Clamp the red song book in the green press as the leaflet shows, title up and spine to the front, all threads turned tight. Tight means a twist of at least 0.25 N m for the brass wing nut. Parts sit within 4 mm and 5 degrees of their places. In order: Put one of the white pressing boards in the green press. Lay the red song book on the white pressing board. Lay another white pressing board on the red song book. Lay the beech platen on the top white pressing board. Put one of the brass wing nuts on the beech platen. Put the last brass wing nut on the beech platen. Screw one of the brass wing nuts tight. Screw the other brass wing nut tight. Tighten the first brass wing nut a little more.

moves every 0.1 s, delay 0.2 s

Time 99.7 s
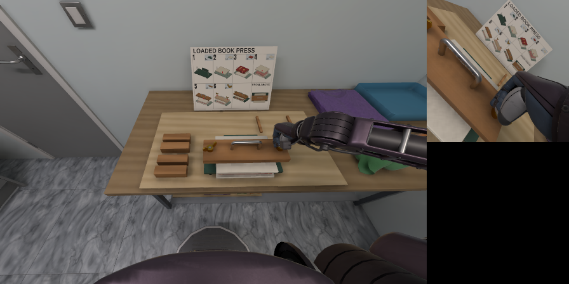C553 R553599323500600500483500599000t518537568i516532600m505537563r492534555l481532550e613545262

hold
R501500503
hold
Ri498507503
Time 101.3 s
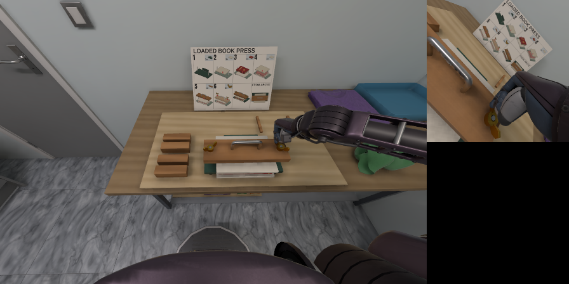C553 R555599328500600500483500599000t518537568i517528598m505537563r492534555l481532550e612544264

R504501507
hold
Ri497516508
hold
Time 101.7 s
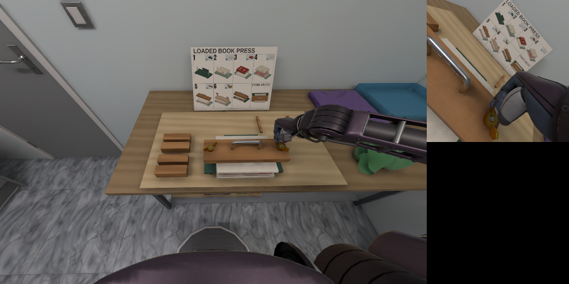C553 R555599328500600500483500599000t518537568i517527597m505537563r492534555l481532550e612544264

hold
R501501502
R500500499i497516508
R497497494i497516507
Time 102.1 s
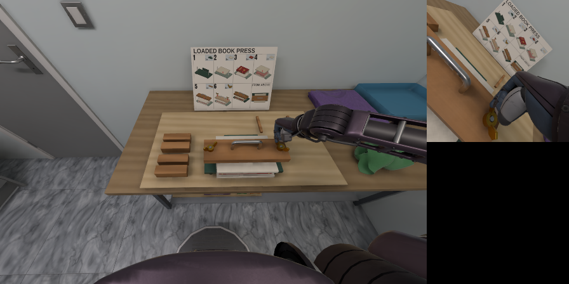C553 R555599329500600500483500599000t518537568i517528598m505537563r492534555l481532550e612544264

R494493490i497515506
R488484489500501500500
R481477490500502500500i499504502
R468475491500504500500i499502501e487477523
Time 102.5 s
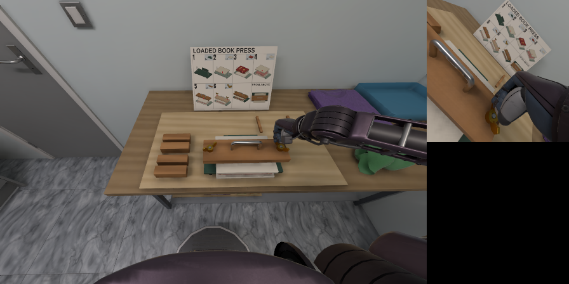C553 R554597325500600500483500599000t518537568i514542604m505537563r492534555l481532550e612544262

R456478492500506500500i501496499e477471538
R448484493500507500500i501496499e467468548
R443491492499508500500e454462553
R441496491499508500500i500497499e440451551
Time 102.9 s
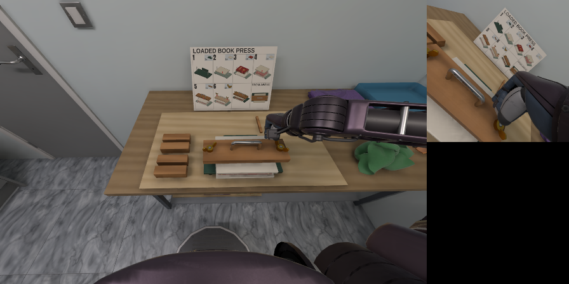C553 R541588322500600501490499599000t518537568i514543605m505537563r492534555l481532550e608536271

R440498491500509500500i500499500e427448545
R441501491500509500500e419451535
R443505491500508500500e414457525
R447510491500507500500e415466516
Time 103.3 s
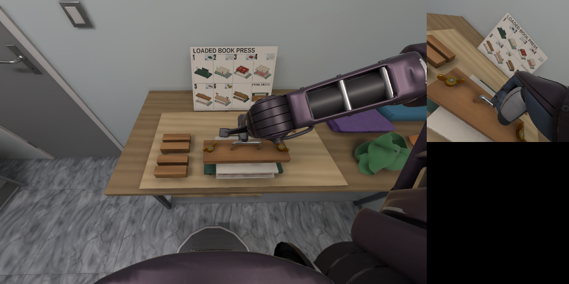C553 R518586318500600500501500600000t518537568i514540605m505537563r492534555l481532550e585519290

R454513492500507500500e428484512
R466513494500505501500e450499510
R479510496500503501500
R490506498
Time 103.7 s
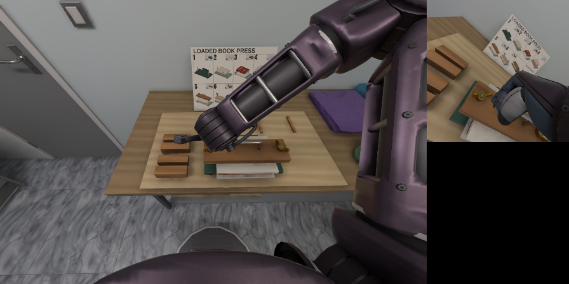C553 R499590315501600500511500599000t518537568i515540605m505537563r492534555l481532550e553506298

hold
hold
hold
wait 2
R500499499
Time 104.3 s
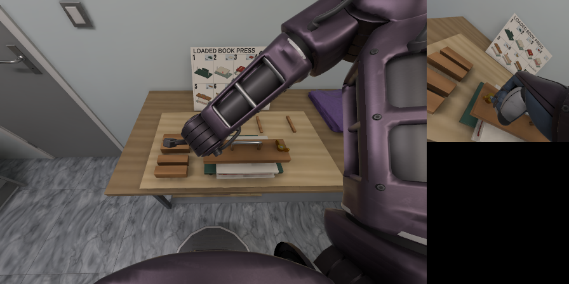C553 R495593315500600500513500599000t518537568i515540605m505537563r492534555l481532550e545508300

hold
R500500499
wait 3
R499506500
R499512500
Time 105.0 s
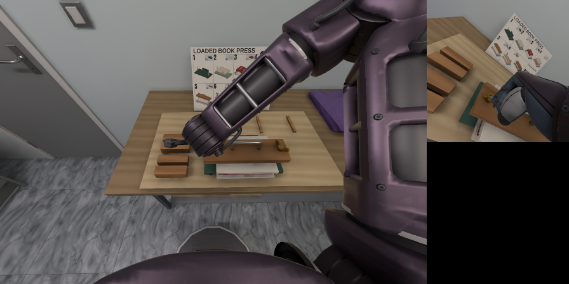C553 R496593314500600500512500599000t518537568i515540605m505537563r492534555l481532550e546508300

R498516500
R497516500
R494511503
R490504506
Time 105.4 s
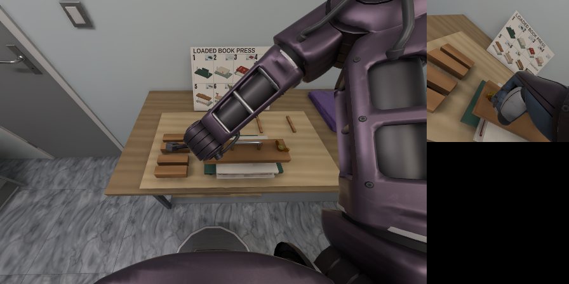C553 R495598315500600500513500599000t518537568i515540605m505537563r492534555l481532550e544512303

R489500508
R489500510
R491500511
R494500511
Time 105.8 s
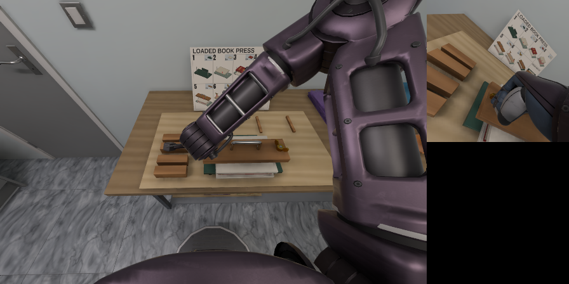C553 R493599317500600500513500599000t518537568i515537603m505537563r492534555l481532550e541513304

hold
Ri499508503
Ri498509503
Ri498510504
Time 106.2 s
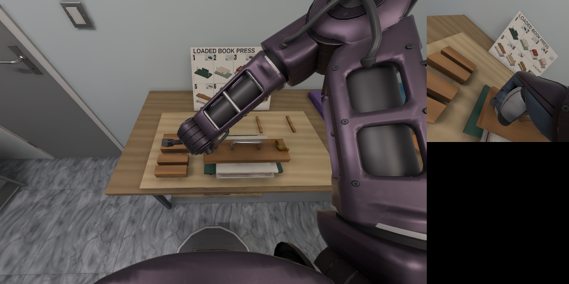C553 R491599320500600500512500599000t518537568i516534602m505537563r492534555l481532550e541514305

Ri498511504
R498500504i498511504
R499501506i498510504
R499501510i498511504
